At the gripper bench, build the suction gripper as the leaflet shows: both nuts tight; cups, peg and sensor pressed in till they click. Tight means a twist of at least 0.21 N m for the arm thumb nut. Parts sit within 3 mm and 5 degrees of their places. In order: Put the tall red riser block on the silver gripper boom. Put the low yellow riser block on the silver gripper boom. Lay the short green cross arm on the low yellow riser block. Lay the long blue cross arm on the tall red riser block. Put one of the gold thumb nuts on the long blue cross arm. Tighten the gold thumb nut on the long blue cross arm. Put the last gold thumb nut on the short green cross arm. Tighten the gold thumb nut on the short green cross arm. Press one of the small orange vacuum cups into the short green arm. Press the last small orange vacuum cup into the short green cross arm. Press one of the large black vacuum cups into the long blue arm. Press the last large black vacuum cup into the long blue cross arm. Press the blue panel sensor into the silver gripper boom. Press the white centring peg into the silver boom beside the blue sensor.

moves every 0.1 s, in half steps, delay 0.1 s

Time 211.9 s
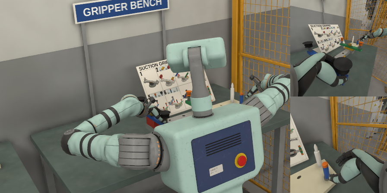C521 R625690728439571536551500586037t513515605i518564605m504564606e637640621 L510674631571570499499499400033t513483605i517438605m503439605e426656556

L483496497m500494501
L465496499m501496500
L445494499m501498500
L429488500m500500499
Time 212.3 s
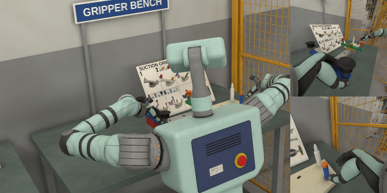C521 R625690728439571536551500586037t513515605i518564605m504564606e637640621 L506673631571570499499499400044t513489604i517433605m503432606e424656554

L420474500m500501500
L418462501
L421452502
L427446501
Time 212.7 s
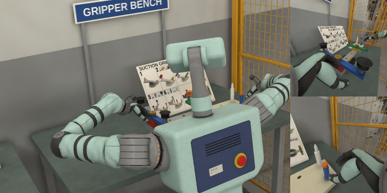C521 R625690728439571536551500586037t513515605i518564605m504564606e637640621 L489669632571570499499499400045t513489604i517432605m504432605e418653547

L433446500
L436448499
L449458498
L465472499
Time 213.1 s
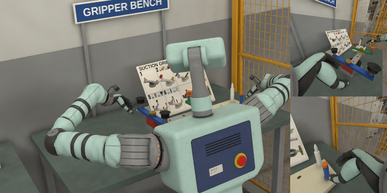C521 R625690728439571536551500586037t513515605i518564605m504564606e637640621 L473657632571570499499499400045t513489604i517432605m504432605e415647543

L482484500
L493492497
L499496496
hold
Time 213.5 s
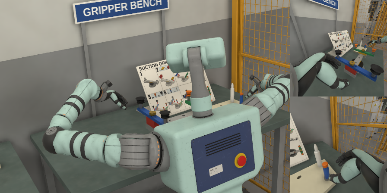C521 R625690728439571536551500586037t513515605i518564605m504564606e637640621 L468654632571570499499499400045t513489604i517432605m504432605e415646542

hold
L524510495t500495500i500505500m500505500
L550524494
L570534494t500495500m500505500
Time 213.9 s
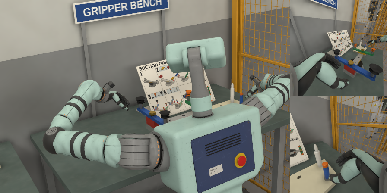C521 R625690728439571536551500586037t513515605i518564605m504564606e637640621 L472656632571570499499499400040t513487604i517435605m504435605e415646542

L582540493t500495500i500503500m500501500
L586542492502502502500t500499500i500501500m500501500
L582540491t500496500i500503500m500502500
L564532493t500501500i501500500m500501500
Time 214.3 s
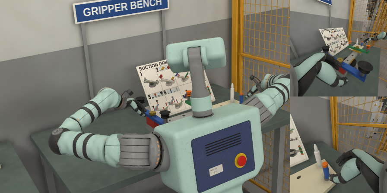C521 R625690728439571536551500586037t513515605i518564605m504564606e637640621 L490665632570571498498500400033t513483604i517438605m504437605e418650547

L545522493i500499500
L524510495i500499500
L507502496
hold
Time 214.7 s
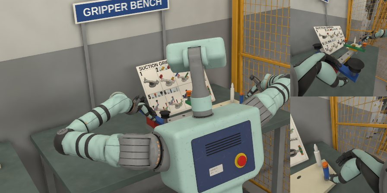C521 R625690728439571536551500586037t513515605i518564605m504564606e637640621 L499670631570571499498500400033t513483604i518438605m504438605e421653551

L499496496
hold
hold
L524504497
L548512496
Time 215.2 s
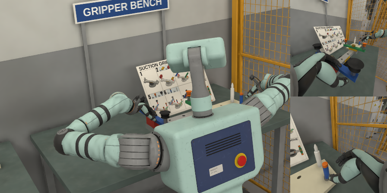C521 R625690728439571536551500586037t513515605i518564605m504564606e637640621 L501671631571571499498500400033t513484604i518438605m504438605e422653552

L550512496
L540508496502498500500
L522504496
hold
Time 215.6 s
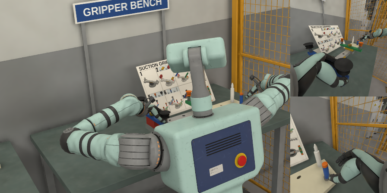C521 R625690728439571536551500586037t513515605i518564605m504564606e637640621 L510673631571571500499501400033t513484604i518438605m504438605e426655556

L499498496
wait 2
Lt500497500i500502500m500503500
Lt500495500i500504500m500505500
Li500504500m500505500
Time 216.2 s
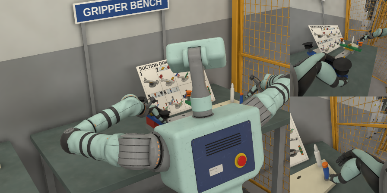C521 R625690728439571536551500586037t513515605i518564605m504564606e637640621 L510673631571571500499501400032t513483604i518438605m504439605e426655556

Lt500496500i500504500m500505500
Lt500496500i500504500m500505500
Li500504500m500505500
Lt500496500i500504500m500505500
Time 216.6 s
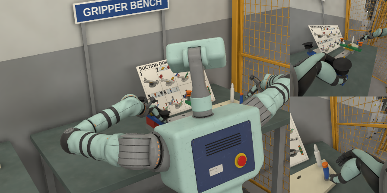C521 R625690728439571536551500586037t513515605i518564605m504564606e637640621 L510673631571571500499501400019t513477604i518444605m504446605e426655556

Lt500496500i500505500m500505500
Lt500501500i500499500
Lt500493498i500505499m500502499
Lt501484495i500510497m500504497
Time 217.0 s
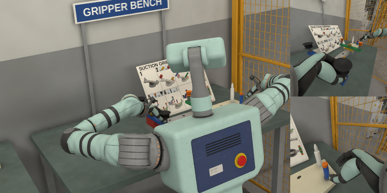C521 R625690728439571536551500586037t513515605i518564605m504564606e637640621 L510673631571571500499501400017t513477605i518446606m504450606e426655556

Lt502478492i499514495m500506496
Lm500507497
Lm500508497
hold
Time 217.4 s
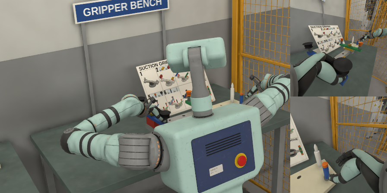C521 R625690728439571536551500586037t513515605i518564605m504564606e637640621 L510673631571571500499501400012t513474604i517449604m504450605e426655556

hold
hold
L499492496
L499486496
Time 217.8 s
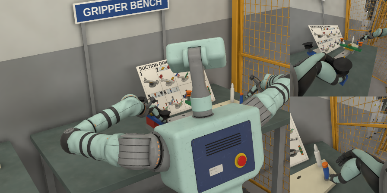C521 R625690728439571536551500586037t513515605i518564605m504564606e637640621 L510673631571571500499500400012t513474604i517449604m503450605e426655556

L500482498
L500480498
L499480496
L499482496
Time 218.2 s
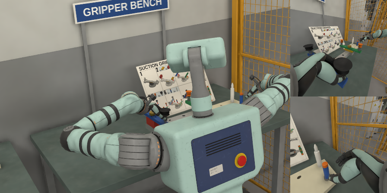C521 R625690728439571536551500586037t513515605i518564605m504564606e637640621 L510670631571571500499500400012t513474604i517449604m503450605e426652557

hold
L500494498
hold
hold
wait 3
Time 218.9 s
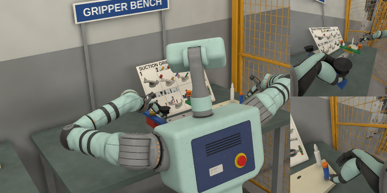C521 R625690728439571536551500586037t513515605i518564605m504564606e637640621 L510668631571571500499501400012t513474604i517449604m503450605e426651557

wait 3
L497500496497500496500
L497504495494500493500
L499504496
L499504496
